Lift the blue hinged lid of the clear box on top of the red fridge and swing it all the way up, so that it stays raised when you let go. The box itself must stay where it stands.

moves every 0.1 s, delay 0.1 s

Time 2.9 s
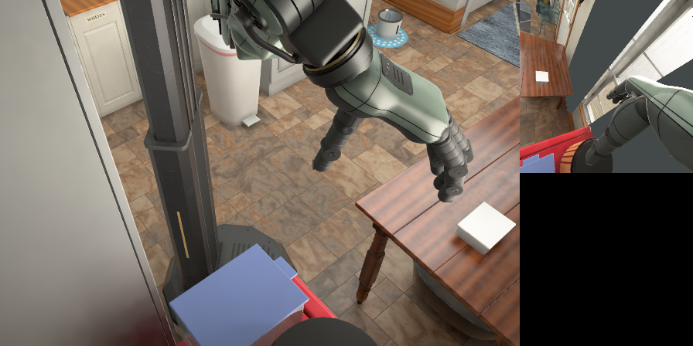C548 R534603346500600500600500490115t519487648i527625649m505626650r484626645e495593415

hold
R501501499499501500500t500503501i500496501m500496500r500496500
R501502497499502499500t500507501i500493501m500493500r500493500
R503505493498505499500t500510501i500491500m500490500r500490500
R504508490496508498500t500511500i500491500m500490500r500490500
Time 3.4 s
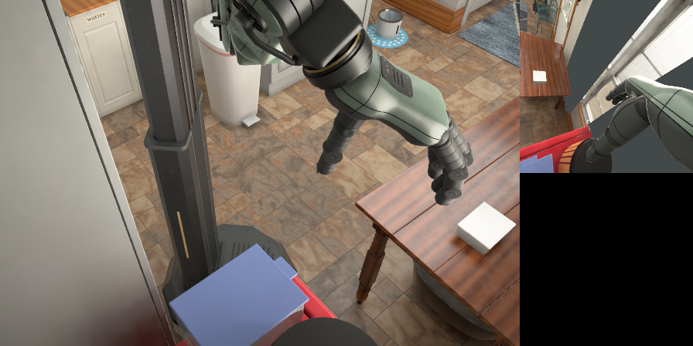C548 R534603345501600499599499487108t520493649i527619650m505620650r484620645e495596414

R505513489494510497500t500510500i500491500m500489500r500490500
R505515489493511497500t500510500i500490500m500489500r500490500
R506516490494512497500t500510500i500489500m500489500r500489500
R506516493493513497500t500511500i500489500m500490500r500489500
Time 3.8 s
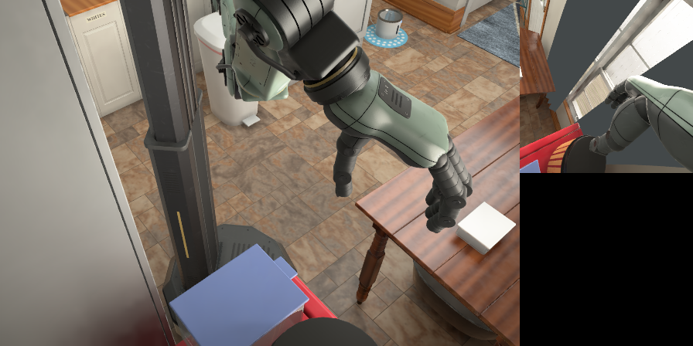C548 R536609339504599489596493472081t520506649i527606650m505606650r484607645e496613409

R505518495493513497500t500510500i500489500m500490500r500489500
R504520497492513496500t500510500i500490500m500489500r500490500
R504522498492514496500t500509500i500490500m500489500r500490500
R503524501492515496500t500509500i500495500m500489500r500490500
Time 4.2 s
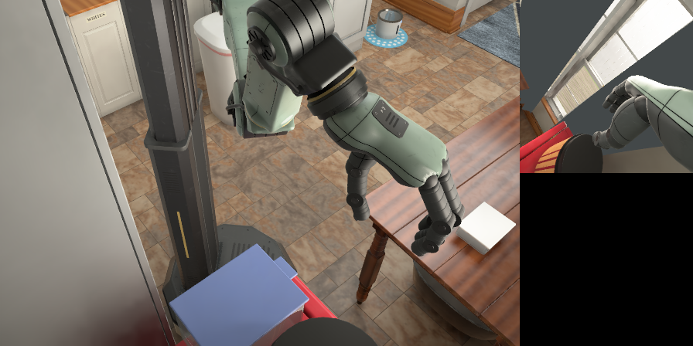C548 R538617337506597477587483454054t520519649i527592650m505592650r484593645e498634408

R503525504492516496500t500509500i500494500m500495500r500495500
R503526506492515497500t500503500i500495500m500497500r500496500
R502526508491515497500t500503500
R500527510491515496500t500504499i500497499m500497499
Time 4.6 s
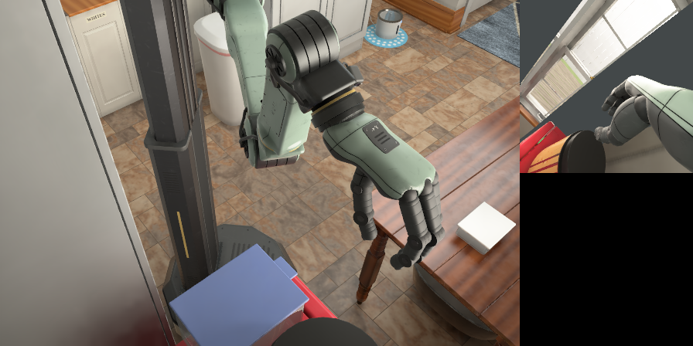C548 R540628338505593463573471438039t520527649i527584650m505585650r484585645e503657411

R499528512492515496500t500501500i500501500m500499500
R499529513492515497500i500501500
R498530514492515497500t500499500i500501500
R497530516492516497500
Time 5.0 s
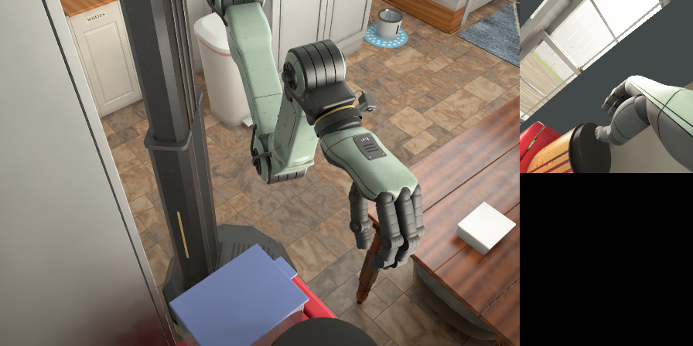C548 R539641342501587450554458427036t519528649i527584650m505583650r484584645e508679421

R496530517492516497500
R495531517492515497500
R494532518492515497500
R493533518492516497500
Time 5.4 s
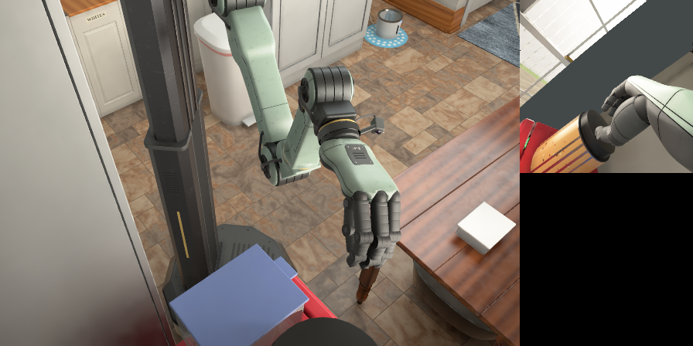C548 R536654350493580440533445423036t519528648i527584650m505584650r484584645e512699437

R492533518492516496500
R491533519492516496500
R490533519492516497500
R489534518492516497500
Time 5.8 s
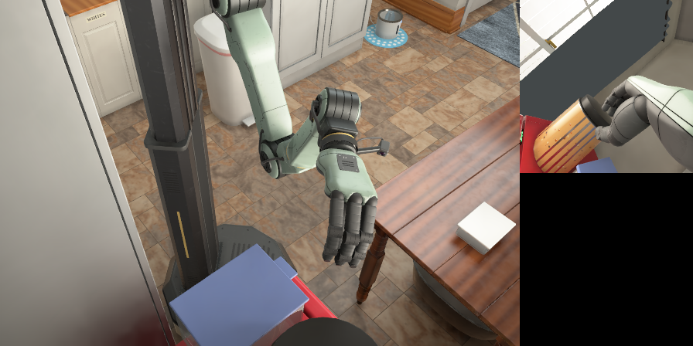C548 R531668358483572433510434426036t519528648i527584650m505584650r484584645e511716458

R488534517492516497500
R486534516492515497500
R485534516492515497500
R484534515492516497500
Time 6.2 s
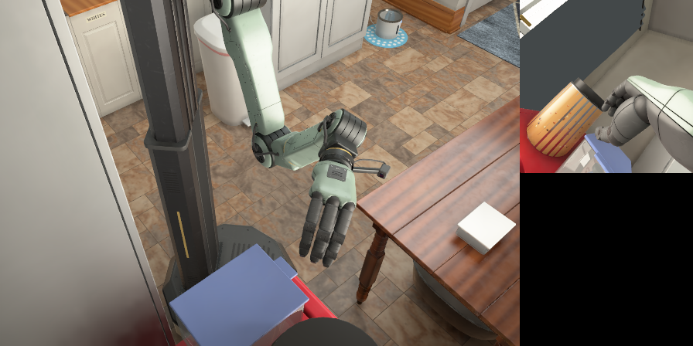C548 R525682366470565430489425435036t519528648i527584650m505584650r484584645e506726476

R484532513492515497500
R486527510494512497500
R488522507495510497500
R491515504497508498500
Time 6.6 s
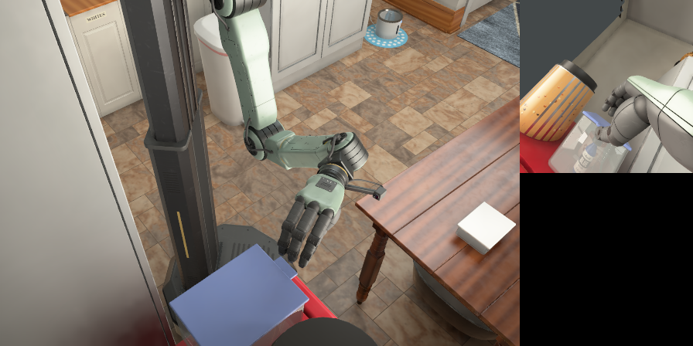C548 R518695371459558430473419448036t519528648i527584650m505584650r484584645e501730487

R494510502499505499500
R497505501
R499502500500501500500
hold
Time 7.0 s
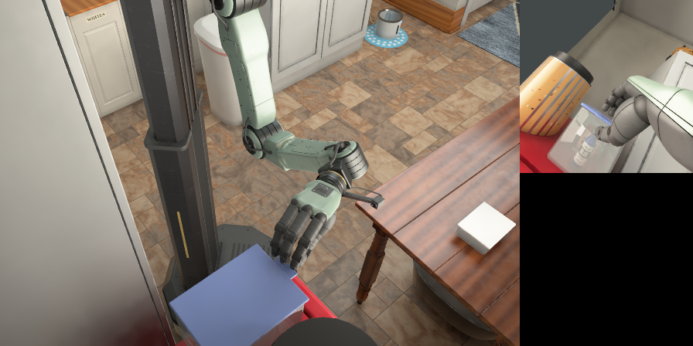C548 R515698372456557431469418452036t519528648i527584650m505584650r484584645e499731489

R500500500
hold
R498500498
R495500495
R492499493
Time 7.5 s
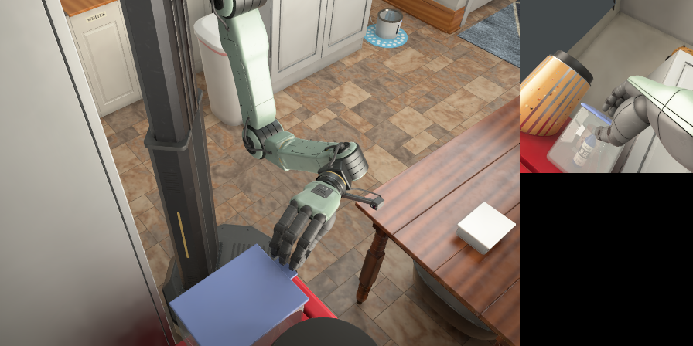C548 R514698372456557431469418452036t519528648i527584650m505584650r484584645e500731489

R490498491
R489498491
R491497493
R494494496
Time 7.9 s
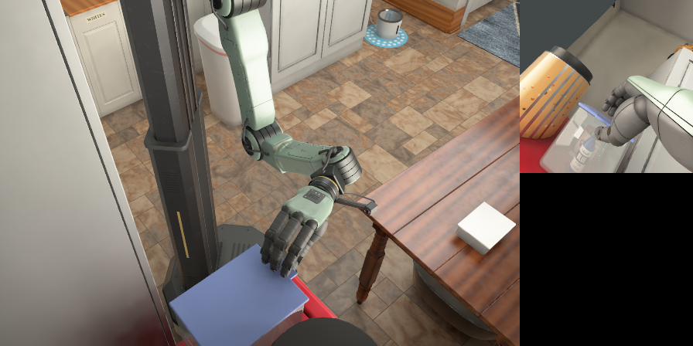C548 R510698368456558431469418452036t519528648i527584650m505584650r484584645e499730487

R497490498
R499485500
R500481500501500500500t500501500
R498475498
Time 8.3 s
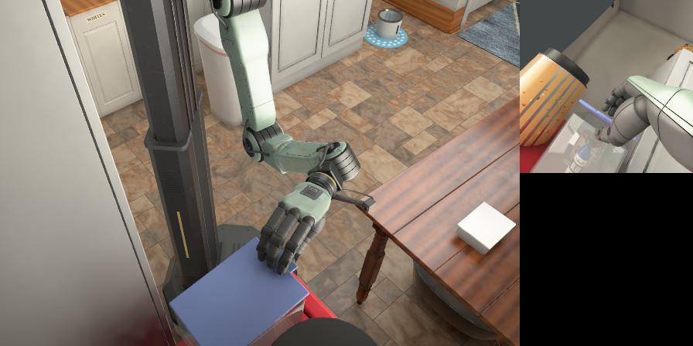C548 R509693367456558431469418452037t520528649i527584650m505584650r484584645e500730485

R496468496501500499500
R493463494502500499500t500501500
R489459492502500499500
R486458489502500498500t500502500
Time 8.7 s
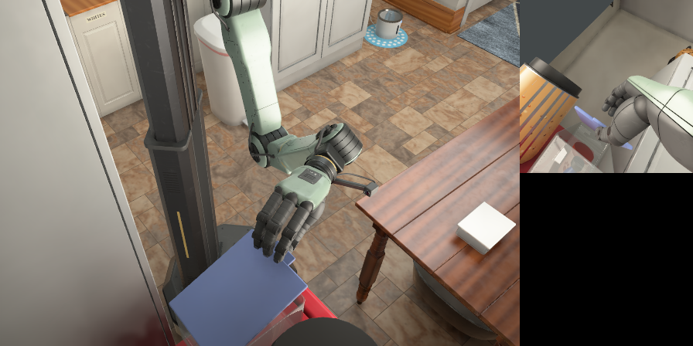C548 R507678365457560433468420449037t520528649i527584650m505584650r484584645e504727477

R482460486
R480463484502500499500
R478465483502500499500
R476467481501500499500
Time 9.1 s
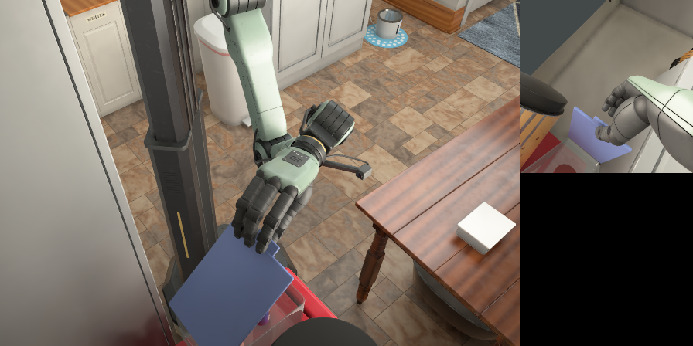C548 R499661358458563435466423447036t520529649i527584650m505584650r484584645e508719462

R473470479501500499500
R471473478502500499500
R470476477502500499500
R468480475501500498500
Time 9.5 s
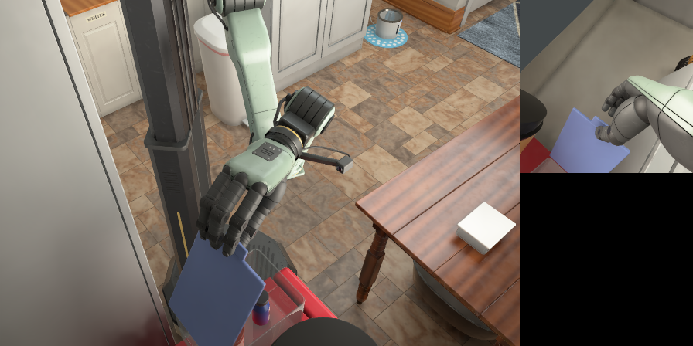C548 R487648349459566437465425444036t520529649i527584650m505584650r484584645e505709446

R467485474501500498500
R467490475501500499500t499500500
R469493476501500499500t500499500
R473497478501500499500
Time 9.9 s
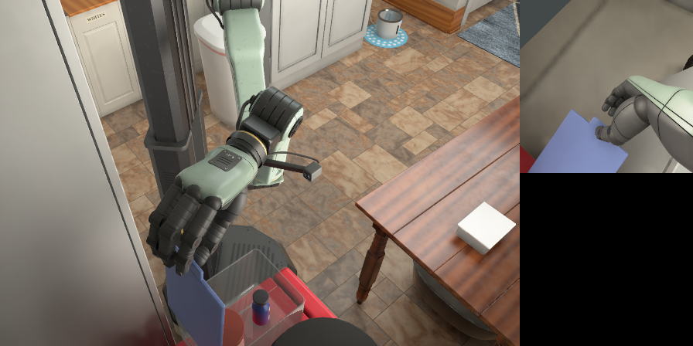C548 R472642337461569439463427442035t519529649i527584650m505584650r484584645e497701435

R477500481
R481502485500500500500
R485502488501500499500
R489502492
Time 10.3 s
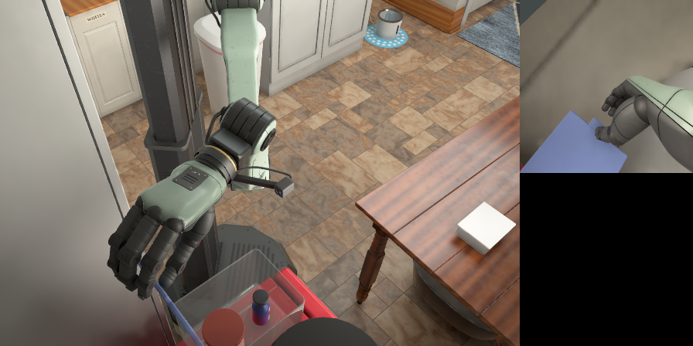C548 R462642329461570440462429441036t520528649i527584650m505584650r484584645e490696430

R492501495
R496501497
R498500498
R499500499
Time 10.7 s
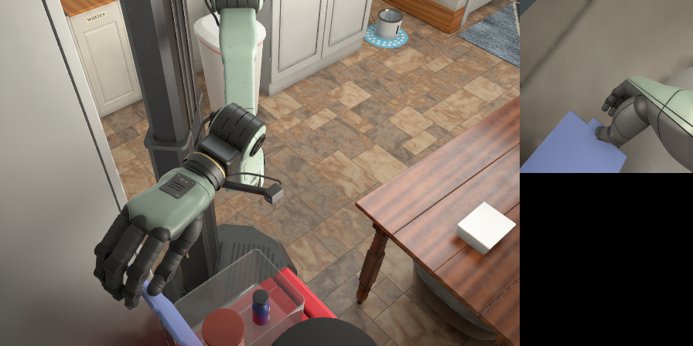C548 R459643327462571441462429441036t520528649i527584650m505584650r484584645e487695429

hold
hold
R504499503t500498500i500502500m500503500r500503500
R509498507t500494500i500506500m500507500r500506500
R516497513t500491500i500509500m500509500r500509500
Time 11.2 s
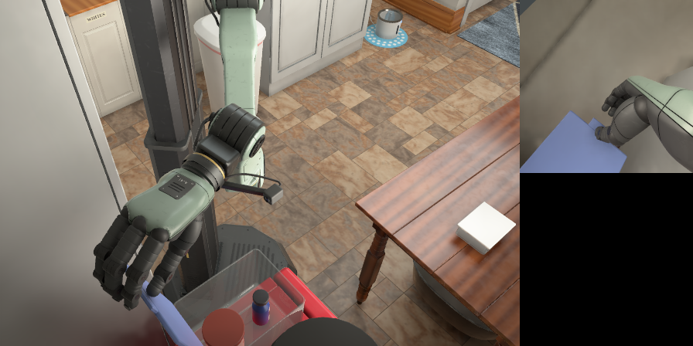C548 R460643327462571440462429441037t519528649i527584650m505584650r484585645e488695429

R524496519t500489500i500510500m500510500r500510500
R530495524t500489500i500511500m500511500r500511500
R533495526t500489500i500511500m500511500r500511500
R529495523t500489500i500511500m500511500r500511500
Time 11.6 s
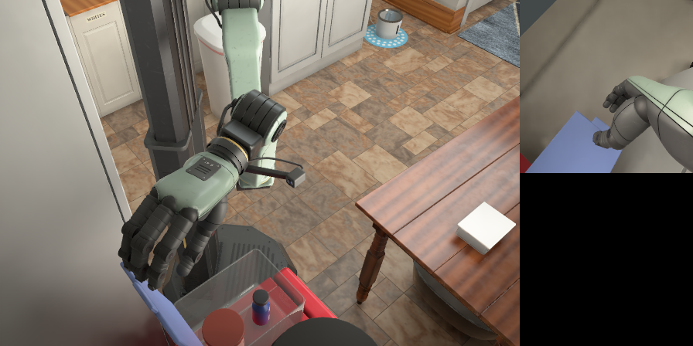C548 R469641335462570440462429441062t519516649i527597650m505597650r484597646e494697431

R522496518t500489500i500511500m500511500r500511500
R514497512t500489500i500510500m500511500r500511500
R508499507t500489500i500510500m500510500r500511500
R504499503t500489500i500510500m500510500r500510500
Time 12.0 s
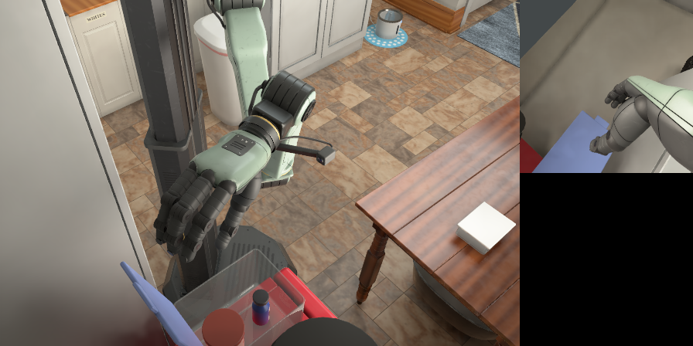C548 R480639343462570440462429441094t519500649i527613650m505613650r484614646e502698433

Rt500490499i500509500m500510500r500510500
Rt500493499i500507499m500508500r500507500
hold
hold
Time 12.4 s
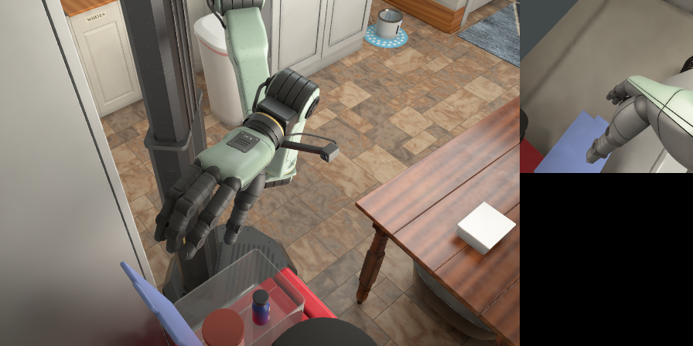C548 R481639344462571440462429441115t519488648i527624649m505624650r484625646e502698433

hold
R500500500
hold
hold
hold
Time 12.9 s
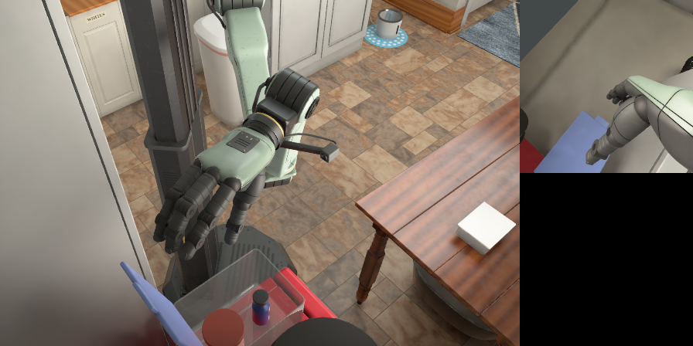C548 R481639344462571440462429441115t519488648i527625649m505625650r484626646e502698433

hold
hold
hold
hold
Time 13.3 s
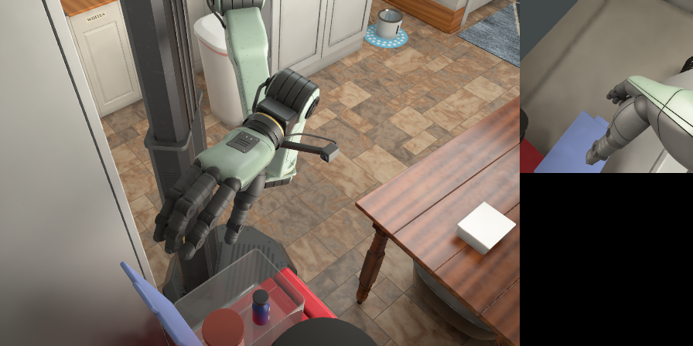C548 R481639344462571440462429441115t519487647i527625649m505625650r484626646e502698433

hold
hold
hold
hold
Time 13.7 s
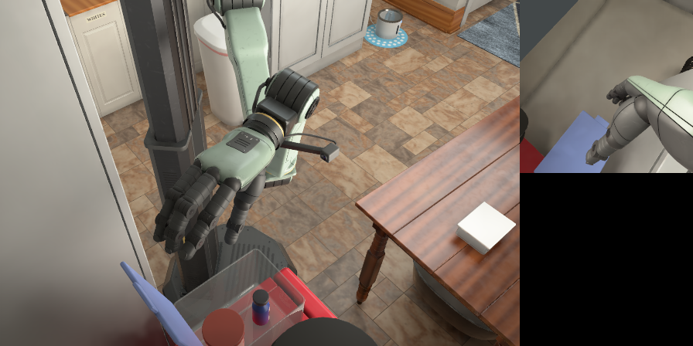C548 R481639344462571440462429441115t519487647i527625649m505625650r484626646e502698433

done
